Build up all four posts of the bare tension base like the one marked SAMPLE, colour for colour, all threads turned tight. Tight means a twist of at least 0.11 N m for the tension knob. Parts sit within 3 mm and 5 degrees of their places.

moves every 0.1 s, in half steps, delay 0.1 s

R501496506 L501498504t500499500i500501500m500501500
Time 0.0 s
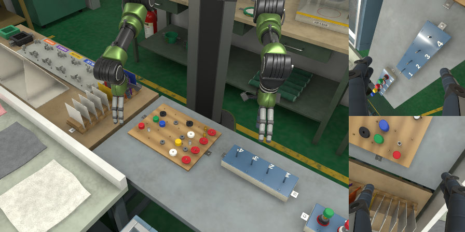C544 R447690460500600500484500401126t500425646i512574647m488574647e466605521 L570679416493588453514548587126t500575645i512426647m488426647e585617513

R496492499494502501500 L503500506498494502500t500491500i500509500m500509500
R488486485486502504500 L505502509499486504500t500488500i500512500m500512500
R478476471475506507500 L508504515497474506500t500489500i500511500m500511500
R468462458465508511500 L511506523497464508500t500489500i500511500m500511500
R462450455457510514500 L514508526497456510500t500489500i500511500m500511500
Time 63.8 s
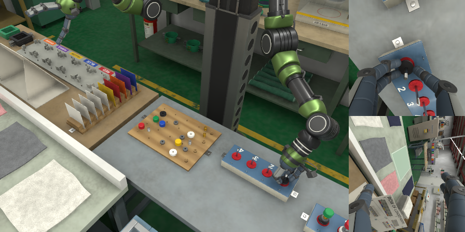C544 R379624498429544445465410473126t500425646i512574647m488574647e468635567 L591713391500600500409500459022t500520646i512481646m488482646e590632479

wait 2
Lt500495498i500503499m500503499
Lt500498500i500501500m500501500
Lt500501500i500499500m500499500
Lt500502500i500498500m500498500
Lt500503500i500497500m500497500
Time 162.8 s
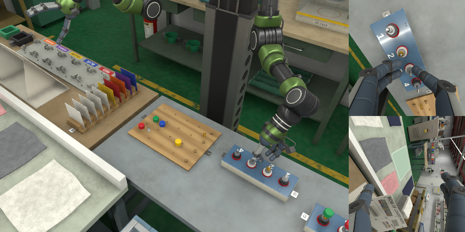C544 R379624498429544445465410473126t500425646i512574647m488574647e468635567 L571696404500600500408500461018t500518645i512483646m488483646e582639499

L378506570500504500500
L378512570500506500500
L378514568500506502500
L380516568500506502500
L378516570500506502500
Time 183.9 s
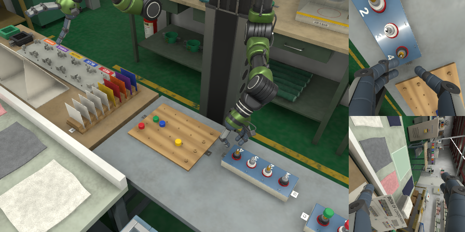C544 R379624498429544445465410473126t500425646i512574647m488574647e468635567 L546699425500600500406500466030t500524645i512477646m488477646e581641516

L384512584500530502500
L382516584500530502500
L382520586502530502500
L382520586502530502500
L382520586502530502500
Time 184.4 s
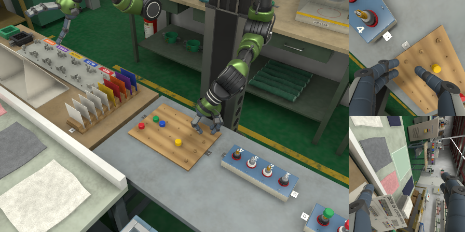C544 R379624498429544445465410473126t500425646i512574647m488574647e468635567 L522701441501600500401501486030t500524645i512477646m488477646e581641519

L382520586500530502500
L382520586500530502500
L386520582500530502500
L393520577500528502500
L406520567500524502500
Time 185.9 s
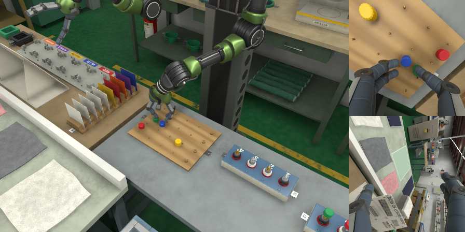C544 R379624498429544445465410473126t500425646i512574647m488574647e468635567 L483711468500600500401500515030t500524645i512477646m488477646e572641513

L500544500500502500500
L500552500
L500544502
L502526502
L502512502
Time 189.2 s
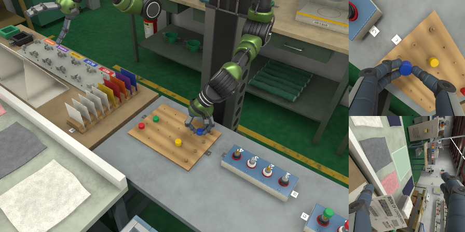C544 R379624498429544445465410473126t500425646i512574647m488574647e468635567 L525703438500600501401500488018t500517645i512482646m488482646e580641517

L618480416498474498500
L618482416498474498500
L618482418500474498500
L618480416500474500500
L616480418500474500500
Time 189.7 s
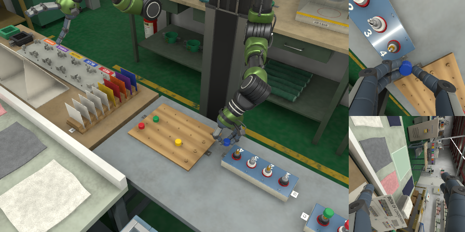C544 R379624498429544445465410473126t500425646i512574647m488574647e468635567 L549700421500600500405500469018t500517645i512482646m488482646e580641510

L616480418500474498500
L616480418500472498500
L618482418500472498500
L615484420500474498500
L607488425498478498500
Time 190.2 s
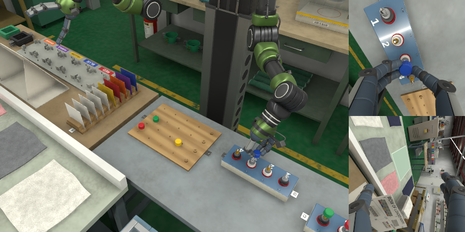C544 R379624498429544445465410473126t500425646i512574647m488574647e468635567 L572696404499600501412500452018t500517645i512482646m488482646e583639497

L594496435
L578504447498492500500
L559512460
L539516475500498500500
L522516487
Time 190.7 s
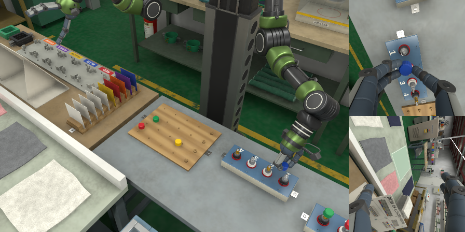C544 R379624498429544445465410473126t500425646i512574647m488574647e468635567 L589697392499600500417499445018t500517645i512482646m488482646e588635486

L509512495
L504508499
hold
hold
hold
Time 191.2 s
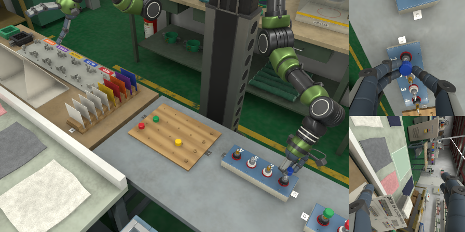C544 R379624498429544445465410473126t500425646i512574647m488574647e468635567 L591699390500600500417500445018t500517645i512482646m488482646e589634485

hold
hold
L499498504
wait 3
L501502504
L500508502
L500512502
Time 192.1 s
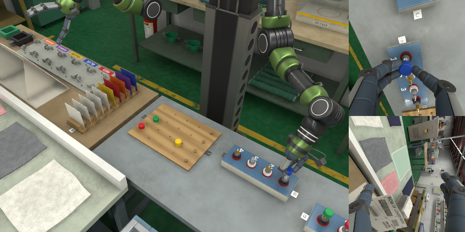C544 R379624498429544445465410473126t500425646i512574647m488574647e468635567 L591699391500600500417500445018t500517645i512482646m488482646e589634485

L500514502
L500514502
L500512502
hold
Lt500496499i500506498
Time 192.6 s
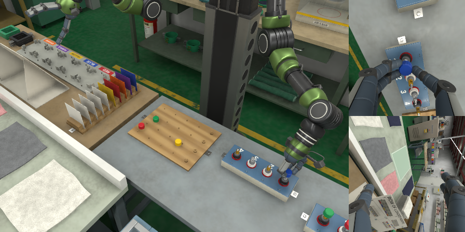C544 R379624498429544445465410473126t500425646i512574647m488574647e468635567 L591703391500600500417500445018t500517645i512483646m488482646e589634484

hold
hold
Lt500498499i500503499m500502500
Lt500499500i500500501m500499500
Lt500501500i500498500m500498500
Lt500503500i500497500m500497500
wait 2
Lt500502500i500499500
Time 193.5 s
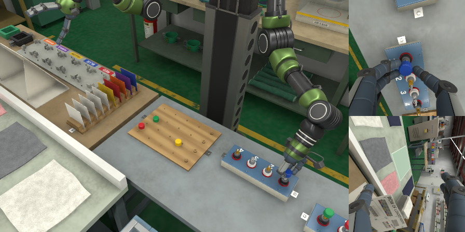C544 R379624498429544445465410473126t500425646i512574647m488574647e468635567 L591703391500600500417500445025t500521645i512480647m488479646e589634484

Li500499500
L511498511
L531496522t500501500
L517496538
L469496553t500499500
L441498528t500493499
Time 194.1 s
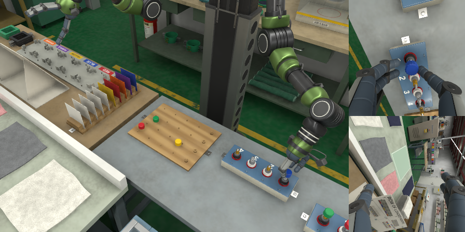C544 R379625497429544445465410473126t500425646i512574647m488574647e468635567 L592702395499600500417500445032t500528646i512479647m488479646e589636489

L448498471t500493499
L496498420t500498500
L555500408
L576498448t500501500
L563498516i500510498
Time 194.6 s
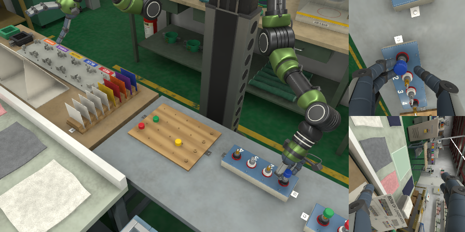C544 R379624498429544445465410473126t500425646i512574647m488574647e468635567 L593702386500600500417500444030t500522646i512476647m488474647e590631478

L508502576i500503500
L448498596m500502500
L424494554i500499500
L440496486t500493499
L492496424t500497499
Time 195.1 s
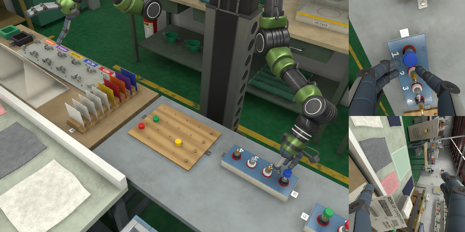C544 R379624498429544445465410473126t500425646i512574647m488574647e468635567 L587702395500600500417500444027t500523646i512479647m488479646e587636490

L554500406t500499500
L580500445i500509499
L565500516t500501500i500511498
L510504575i500504500m500506499
L446498596i500501500m500502500
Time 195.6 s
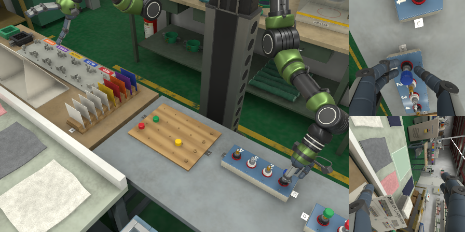C544 R380624496429544445466410473126t500425646i512574647m488574647e468635567 L596703390499600500417500444027t500523645i512479646m488478647e590634483

L422494555i500499500
L440496486t500493499
L494496424t500497500
L556500406t500499500
L579500443i500509499
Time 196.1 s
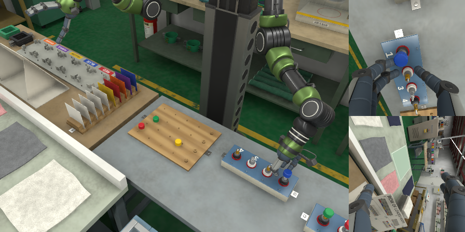C544 R379624499429544444465410473126t500425646i512574647m488574647e468635567 L588702390500600501417500444032t500522646i512470648m488476647e589633482

L565500516i500511498m500503499
L510502575i500504500m500506499
L446498596i500501500m500502500
L422494555i500499500
L438496486
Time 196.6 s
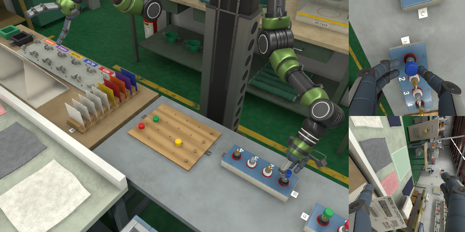C544 R379624497429544445466410473126t500425646i512574647m488574647e468635567 L589703396500600500417500444029t500525646i512479647m488479647e587637491

L494496424
L556500406
L579500443i500509499
L565502516i500511498m500503499
L510504575i500504499m500506498
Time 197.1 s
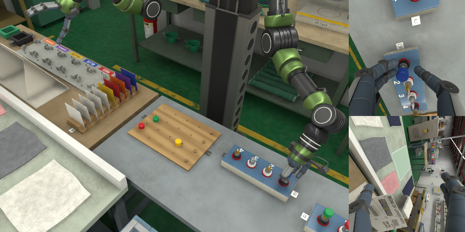C544 R379624498429544445465410473126t500425646i512574647m488574647e468635567 L594703386500600500417500444029t500523646i512477647m488476648e590631479

L448498596i500501500m500502499
L422492555i500499500
L440496486
L494496424
L556500406
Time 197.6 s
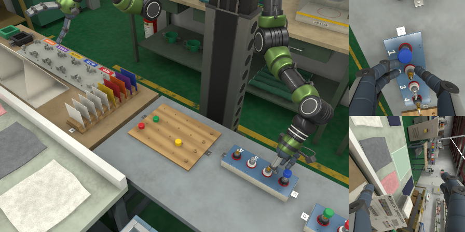C544 R379624499429544445465410473126t500425646i512574647m488574647e468635567 L586703394500600500417500444029t500523646i512476647m488479646e587636490

L579500443i500508499
L565500516i500511499m500503500
L508502576i500504500m500506499
L446498596i500501500m500502500
L422494555i500499500
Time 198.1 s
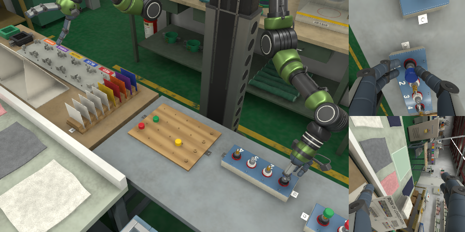C544 R380624496429544445466410473126t500425646i512574647m488574647e468635567 L593703392499600500417499444032t500528647i512480647m488479647e589635487

L440496486
L494496424
L556500406
L579500443
L565500516i500511498
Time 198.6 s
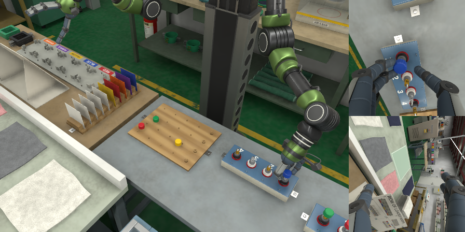C544 R379624498429544445465410473126t500425646i512574647m488574647e468635567 L592703386500600500417500444031t500523646i512476647m488473648e590631479

L510504575i500504499
L446498596i500501500
L422494555
L438496486
L494496424
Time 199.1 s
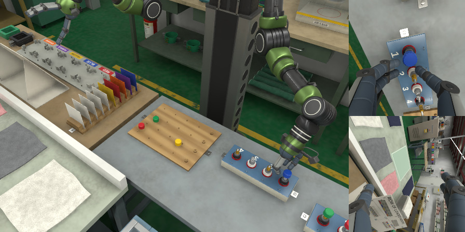C544 R379624498429544445465410473126t500425646i512574647m488574647e468635567 L587703396500600500417500445027t500523646i512479647m488479647e587636490

L556500406
L568500437
L534502496i500511498m500503499
L493504539i500504499m500507498
L480498547i500501500m500502500
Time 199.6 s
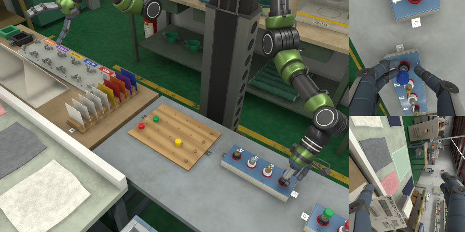C544 R380624496429544445466410473126t500425646i512574647m488574647e468635567 L593704387499600501417500444027t500523646i512479647m488477647e590633481

Li500499500m500502500
L494494515
hold
hold
hold
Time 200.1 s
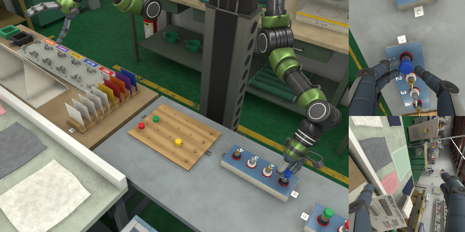C544 R379624498429544445465410473126t500425646i512574647m488574647e468635567 L591703391500600500417500445027t500523646i512479647m488479647e589634484

hold
L502498502
L502498502
hold
hold
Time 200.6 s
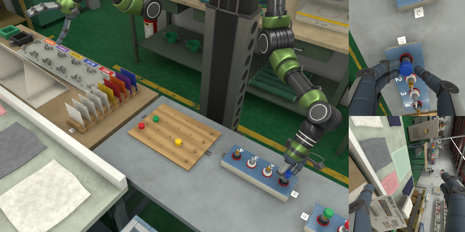C544 R379624498429544445465410473126t500425646i512574647m488574647e468635567 L591704391500600500417500445027t500523646i512478647m488479647e589634484

hold
hold
Lt500495500i500505500m500505500
hold
Lt500495500i500505500m500506500
Li500505500m500500499
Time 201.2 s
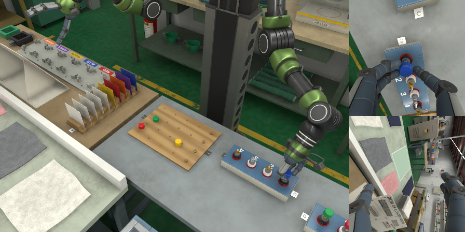C544 R379624498429544445465410473126t500425646i512574647m488574647e468635567 L591704391500600500417500445020t500519646i512482647m488481647e589634484

Lt500500499i500505500m500500499
Lt500495498i500503499m500505498
Lt500488496i500507497m500511497
Lt500484494i500510495m500514496
L500496502500508500500i500510496
L500496502500524500500
L500496502500538500500
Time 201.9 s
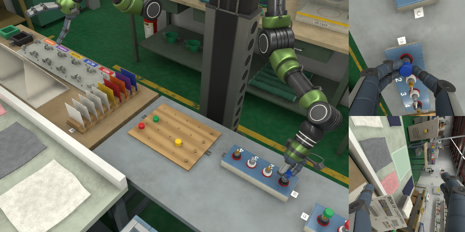C544 R379624498429544445465410473126t500425646i512574647m488574647e468635567 L591704391500600500416500446016t500517645i512485646m488483647e589634483

L500496502500548500500i500510496
L500496502498550500500t500485494i500511496m500513496
L500496502498552500500t500483493i500513495m500514495
L501498504500552500500t500481492i500514494m500516494
L500496502500552500500t500480491i500515494
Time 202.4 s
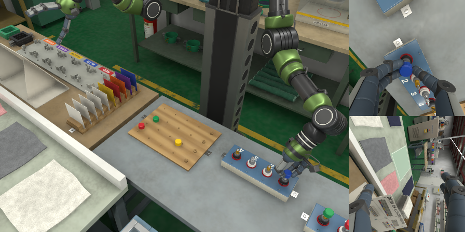C544 R379624498429544445465410473126t500425646i512574647m488574647e468635567 L591704391500600500403500476016t500517645i512485646m488484647e591631477

L500496502500552500500
L501496504500552500500
L501496504500548500500
L501496504500538500500
L501496504500528500500
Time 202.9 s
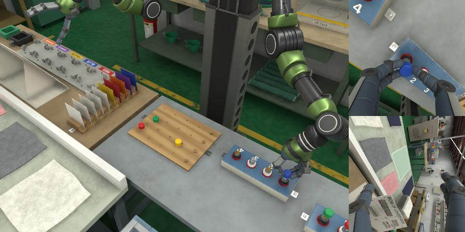C544 R379624498429544445465410473126t500425646i512574647m488574647e468635567 L591704391500600500401500510015t500517645i512486646m488484647e592627471

L500498502500492500500
hold
hold
hold
hold
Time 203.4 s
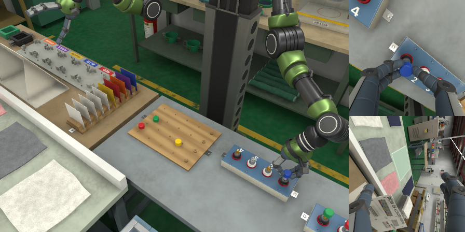C544 R379624498429544445465410473126t500425646i512574647m488574647e468635567 L591704391500600500400500509015t500517645i512486646m488484647e592627472

Lt500489496i500508497m500509497
Lt500499500i500501500m500501500
Lt500501500i500499500m500499500
Lt500502500i500497500m500497500
Lt500503500i500496500m500496500
Lt500505500i500494500m500495500
Lt500505500i500494500m500495500
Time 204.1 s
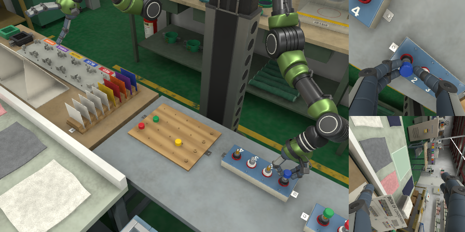C544 R379624498429544445465410473126t500425646i512574647m488574647e468635567 L591704391500600500400500509024t500521645i512481646m488479647e592627471

Lt500503500i500496500m500497500
hold
hold
L501486504
L501462504
L491434507
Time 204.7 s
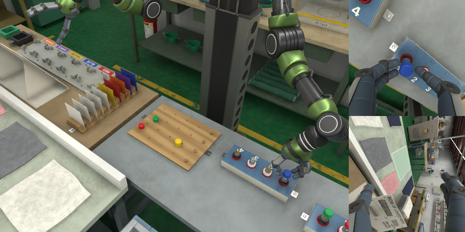C544 R379624498429544445465410473126t500425646i512574647m488574647e468635567 L591702391500600500400500509030t500524645i512477646m488477647e592628472

L474410518
L446412533
L416436551500498500500
L392470567
L380496572
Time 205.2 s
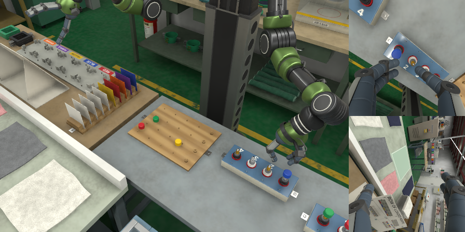C544 R379624498429544445465410473126t500425646i512574647m488574647e468635567 L580688397500600500400500508030t500524645i512477646m488476647e586633482

L377510575
L377516575
L377520575500498502500
L377520575
L377520575
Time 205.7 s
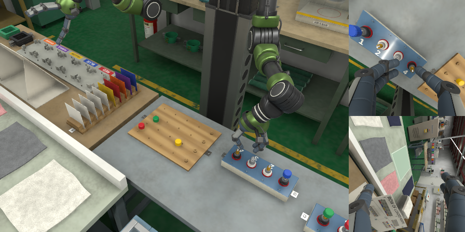C544 R379624498429544445465410473126t500425646i512574647m488574647e468635567 L554691411501600500400501508030t500524645i512477646m488476647e580638496

L377520575
L379520574
L379520574
L378520572500498502500
L378520572
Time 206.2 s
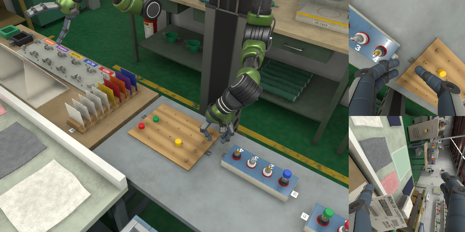C544 R379624498429544445465410473126t500425646i512574647m488574647e468635567 L529696426501600500400501507030t500524645i512477646m488476647e576640506

L376520573500498502500
L376520573
L379520574
L379520574498498502500
L378520572
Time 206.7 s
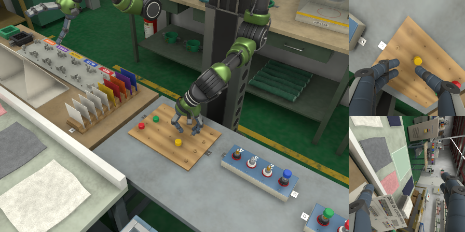C544 R379624498429544445465410473126t500425646i512574647m488574647e468635567 L504700440501600500400501506030t500524645i512477646m488476647e573640508

L376520573
L376518573500498502500
L379520574
L382520572
L390520567
